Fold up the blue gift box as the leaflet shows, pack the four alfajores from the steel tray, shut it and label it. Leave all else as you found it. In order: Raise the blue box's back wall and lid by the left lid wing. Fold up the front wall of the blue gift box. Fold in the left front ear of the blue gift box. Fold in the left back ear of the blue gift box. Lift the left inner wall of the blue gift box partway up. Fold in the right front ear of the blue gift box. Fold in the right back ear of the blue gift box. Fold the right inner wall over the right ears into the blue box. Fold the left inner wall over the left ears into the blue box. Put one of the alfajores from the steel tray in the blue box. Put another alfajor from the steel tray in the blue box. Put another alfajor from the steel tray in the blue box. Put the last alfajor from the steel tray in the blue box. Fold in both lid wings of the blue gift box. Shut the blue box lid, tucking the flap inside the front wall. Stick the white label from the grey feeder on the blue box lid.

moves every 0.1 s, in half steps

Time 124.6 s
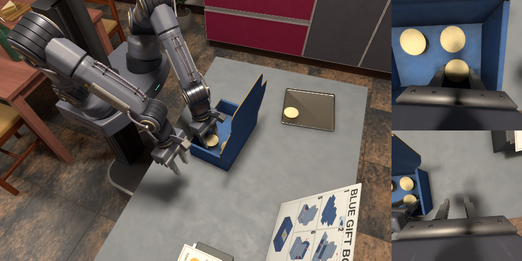C552 R472694362521597487448500415035e404584387 L496721405516598487436500423056e461602455

L500506502
L500500502
hold
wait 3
L502498504
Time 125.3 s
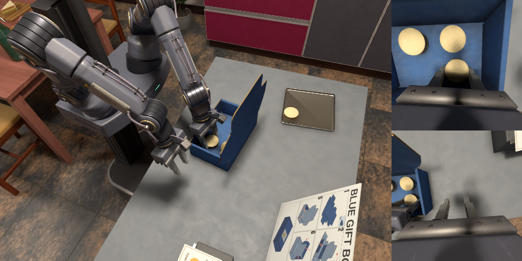C552 R472694362521597487448500415035e404584387 L496722405516598487436500423056e461603454

hold
L500498504
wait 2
L500498502500500500515
hold
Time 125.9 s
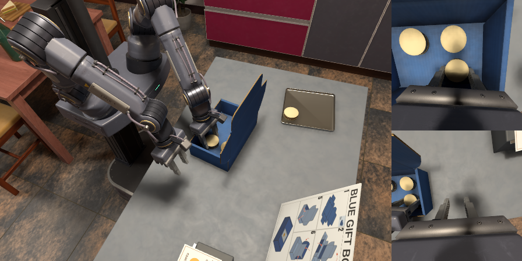C552 R472694362521597487448500415035e404584387 L496722405516598487436500423056e461603455

hold
hold
hold
hold
L500494504
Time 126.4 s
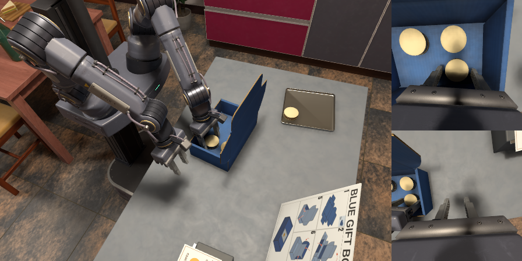C552 R472694362521597487448500415035e404584387 L496722405516598487436500423071e461603455

L498470504
L500444504
L509420516e488454540
L523414535
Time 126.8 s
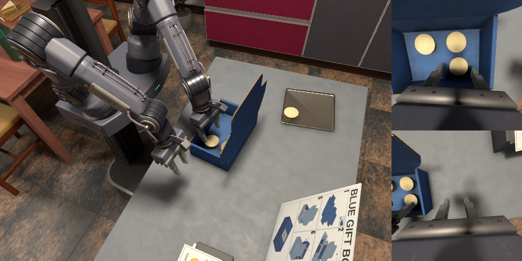C552 R472694362521597487448500415035e404584387 L497709407516598487436500423071e459596460

L538432558
L553464580
L562482591
L562490591
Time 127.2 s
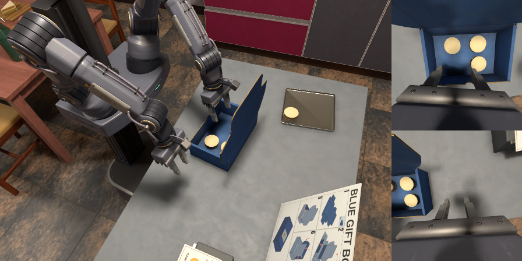C552 R473694362521597487448500415035e405584387 L509701424516598487436500423071e465588474

L562492593
L564494595
L564496591
L570498589
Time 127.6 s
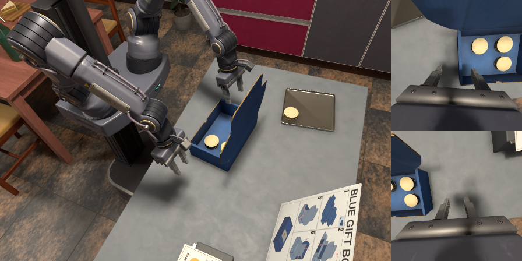C552 R473694362521597487448500415035e404584387 L521700441516598487436500423071e473586487

L579498575500502500500
L588498558500504500500
L598500540500506500500
L605500524500510500500
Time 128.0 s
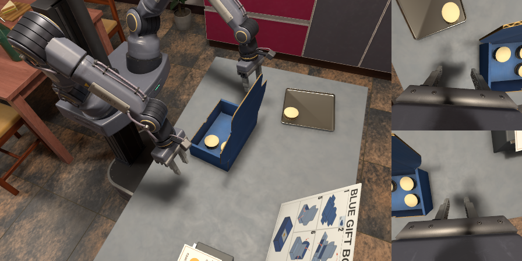C552 R473693362521597487448500415035e404584387 L544700455515598486433499426071e484590496

L606500502500512498500
L605502482500514498500
L592512452500518500500
L575524429500522500500
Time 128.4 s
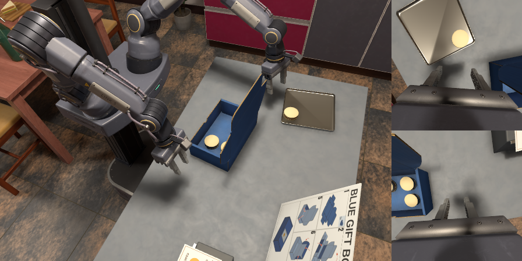C552 R473693362521597487448500415035e404584387 L565702449512598484424499435071e497604494

L561532424500520498500
L553536432498518498500
L538532450498514498500
L523524469
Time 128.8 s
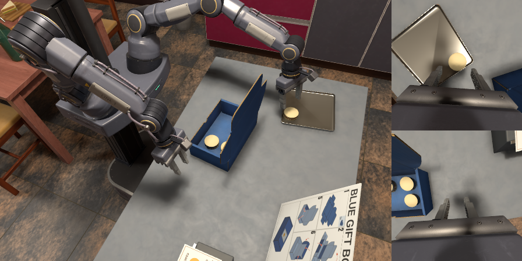C552 R473694362521597487448500415035e404584387 L576710436511598483417499444071e506624485

L511512484500502498500
hold
hold
hold
hold
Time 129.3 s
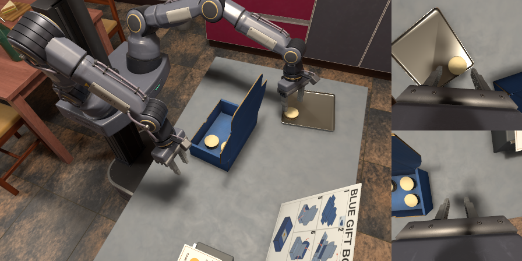C552 R473693362521597487448500415035e404584387 L577711435511598483417500445071e506628483

hold
L496498500
hold
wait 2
L498516500498500500497
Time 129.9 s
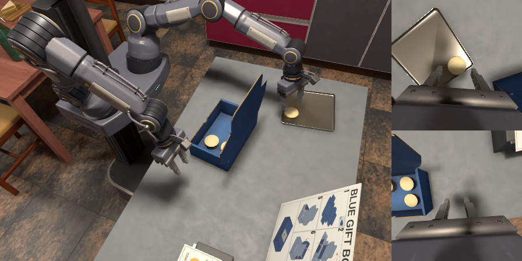C552 R473693362521597487448500415035e404584387 L577711435511598483417500445071e506627483

L498536498498500500496
L496548500
L496542500
L496528500500500498497
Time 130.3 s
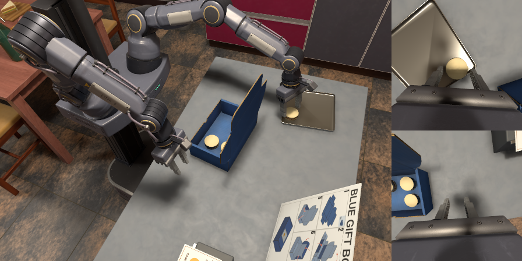C552 R473694362521597487448500415035e404584387 L577719434511598482417499445067e508632482

L498512500
L498504500500500500497
hold
L498498502500500500497
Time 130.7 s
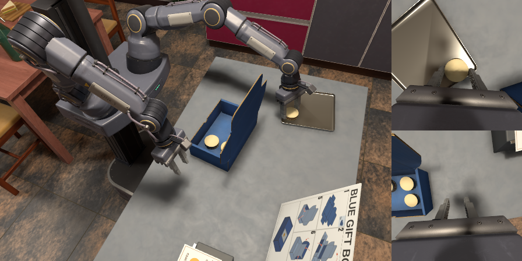C552 R473693362521597487448500415035e404584387 L576722434511598482417500445060e508634482

hold
L498498502500500500497
hold
hold
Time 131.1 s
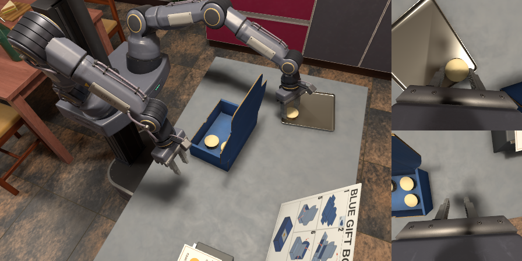C552 R473693362521597487448500415035e404584387 L576722434511598482417500445056e508633482

L496476502500500500497
L494456506
L489444514500500500496
L479446523500498500508
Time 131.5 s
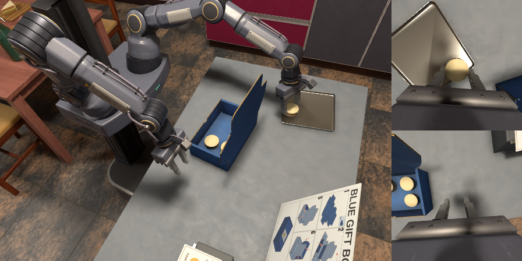C552 R473693362521597487448500415035e404584387 L576716435511598482417500445055e507627484

L460446544500490500500
L441448566500484500500
L427454575500478500500
L421462573502474502500e443410534
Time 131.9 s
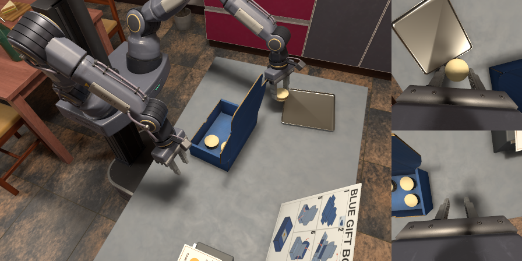C552 R472693362521597487448500415035e404584387 L564704447514598483423500436055e499606493

L406472552502478502500
L393480526500484500500
L390486502500488500500
L391490484502490502500
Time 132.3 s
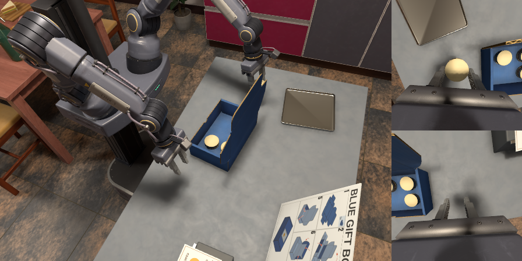C552 R472693362521597487448500415035e404584387 L542699454516598485433500426055e484590496

L397494462502492502500
L404496444
L417500431
L425506421500500500500
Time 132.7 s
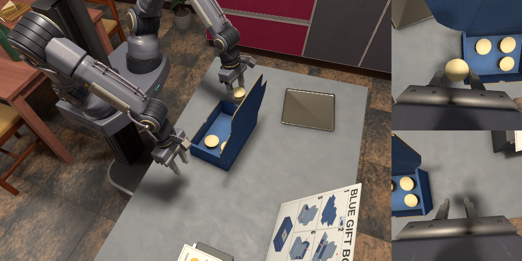C552 R473693362521597487448500415035e404584387 L524699444516598487436500423055e473585488

L435514421
L443528430
L456556448
L471578467
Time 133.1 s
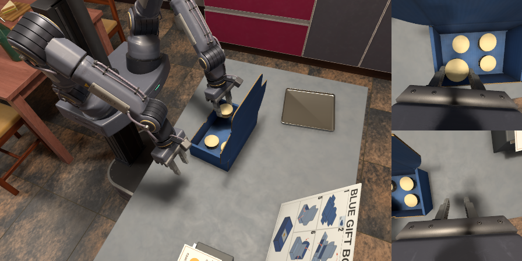C552 R472693362521597487448500415035e404584387 L510706427516598487436501423055e468589475

L485576483
L496556498
L498538504
L498528504
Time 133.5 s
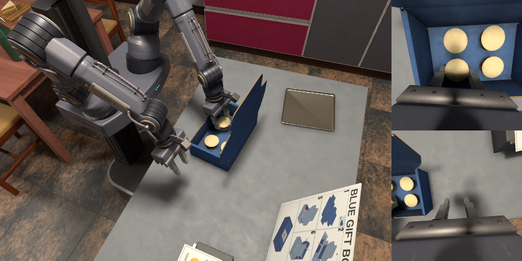C552 R473694362521597487448500415035e404584387 L508720425516598487436500423055e471597467

L500514502
L500504502
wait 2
L498498502500500500515
hold
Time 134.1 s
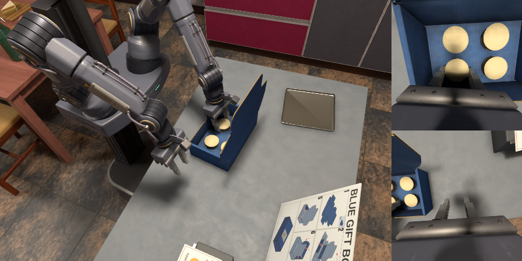C552 R472694362521597487448500415035e404584387 L508722425516598487436500423055e472598466

hold
hold
hold
hold
R506490512500492500500 L500484502
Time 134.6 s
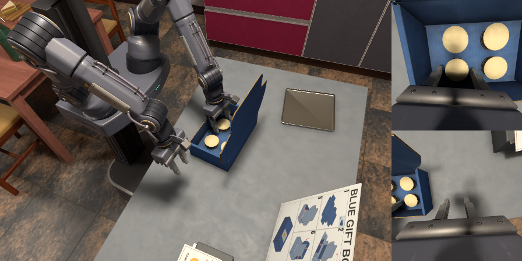C552 R472694362521597487448500415035e404584387 L508722425516598487436500423070e472598466

R515478527498478502500 L500456502
R523468537498466504500 L500438502
R524466539498464504500 L500436504
R525468535498464502500 L500440506
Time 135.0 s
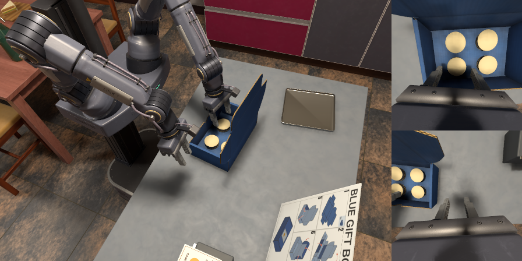C552 R476689367521597490464498407035e403583388 L508712425516598487436500423070e469592471

R525470533498464502500 L502442506
R521472531500464504500 L506444510500502500464
R521472527500464504500 L511446516500506500500
R519474523500464502500 L519446527500514500500
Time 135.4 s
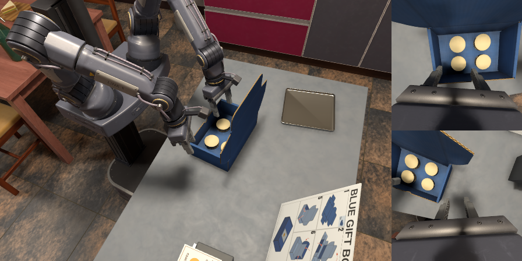C552 R482682375521598496494497400035e404584387 L510698427516598486434500425070e466586479

R517476519500466502500 L529448537502524498500
R515476513500466502500 L538448546502532498500
R514480509500468500500 L540452546502536500500
R512482502500468500500 L542454546502538498500
